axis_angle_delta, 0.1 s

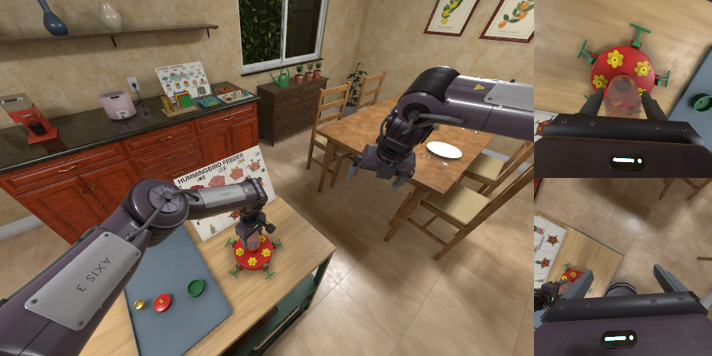R 549 -342 413, 27 -11 -96, -38 -92 -1, 110. L 574 18 107, 0 0 -100, -69 72 0, 68. Base. Camera 142 -9 804, 75 -5 -66, -7 -100 0

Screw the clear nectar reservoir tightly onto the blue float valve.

right position: 0.0 0.0 0.0; rotation: -0.99 -0.06 0.12 0.1
left position: 0.0 0.0 0.0; rotation: 0.01 0.01 1.00 4.5
base: 0.0 0.0 0.0
